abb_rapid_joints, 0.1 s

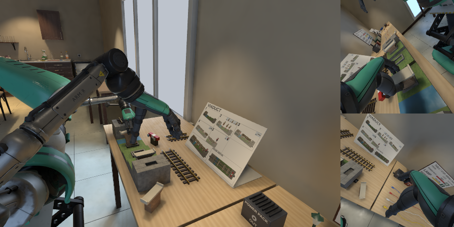R joints 33 118 31 115 117 -86 37, 400 -282 356, 0 0 -100, 100 0 0, 96, tips 15 -12 123, 21 106 124, 4 106 125, -13 107 122, -28 104 102. L joints 94 85 -71 103 134 -79 -75, 459 297 102, 7 -17 -98, 1 98 -17, 27, tips 15 -24 124, 24 -66 126, 6 -66 125, -10 -42 56, -22 -42 50. Torso joints 134. Base. Camera 235 -720 594, 41 84 -35, 90 -43 2
T_ROB_R: MoveAbsJ [33.0,118.1,31.2,115.1,117.4,-86.4,36.6], vmax, fine, tool0;
T_ROB_R: g_MoveTo 96.0;
T_ROB_R: Set_thumb [14.9,-12.0,123.1];
T_ROB_R: Set_index [21.1,105.6,124.2];
T_ROB_R: Set_middle [3.9,106.3,125.3];
T_ROB_R: Set_ring [-12.6,106.7,121.6];
T_ROB_R: Set_little [-28.2,104.3,102.2];
T_ROB_L: MoveAbsJ [94.2,84.7,-71.2,103.4,134.3,-78.9,-74.9], vmax, fine, tool0;
T_ROB_L: g_MoveTo 27.0;
T_ROB_L: Set_thumb [15.2,-24.3,124.2];
T_ROB_L: Set_index [23.6,-66.3,125.6];
T_ROB_L: Set_middle [6.0,-66.2,125.0];
T_ROB_L: Set_ring [-10.1,-42.4,55.9];
T_ROB_L: Set_little [-22.1,-41.9,50.5];
Set_torso [133.9];
Set_base [0.0,0.0,0.0];

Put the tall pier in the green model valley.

T_ROB_R: MoveAbsJ [33.0,118.1,31.3,115.1,117.4,-86.4,36.6], vmax, fine, tool0;
T_ROB_L: MoveAbsJ [95.2,82.3,-70.8,103.5,130.4,-80.5,-70.5], vmax, fine, tool0;
T_ROB_L: g_MoveTo 12.3;
T_ROB_L: Set_thumb [16.3,-41.5,120.1];
T_ROB_L: Set_index [22.6,-57.6,123.4];
T_ROB_L: Set_middle [6.4,-57.7,122.2];
T_ROB_L: Set_ring [-10.6,-41.8,56.7];
T_ROB_L: Set_little [-21.4,-41.1,50.8];
